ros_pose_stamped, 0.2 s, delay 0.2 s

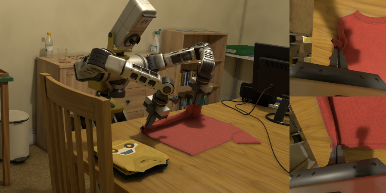R 407 -121 798, -38 -1 -92, 92 5 -38, 2. L 396 210 848, -27 7 -96, 96 -3 -27, 4. Base. Camera 1417 -1162 1302, -69 68 -25, 69 72 8
right_pose: {position: {x: 0.4072, y: -0.1209, z: 0.7976}, orientation: {x: -0.676, y: -0.710, z: 0.139, w: 0.138}}
right_gripper: {position: 0.0021}
left_pose: {position: {x: 0.3964, y: 0.2103, z: 0.8484}, orientation: {x: -0.714, y: -0.685, z: 0.073, w: 0.120}}
left_gripper: {position: 0.0043}
base: {forward: 0.0000, left: 0.0000, turn_left: 0.000}

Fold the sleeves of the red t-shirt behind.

right_pose: {position: {x: 0.4265, y: -0.1209, z: 0.7921}, orientation: {x: -0.671, y: -0.695, z: 0.185, w: 0.180}}
right_gripper: {position: 0.0049}
left_pose: {position: {x: 0.4417, y: 0.2138, z: 0.8323}, orientation: {x: -0.766, y: -0.618, z: 0.131, w: 0.120}}
left_gripper: {position: 0.0062}
base: {forward: -0.0001, left: 0.0000, turn_left: 0.000}
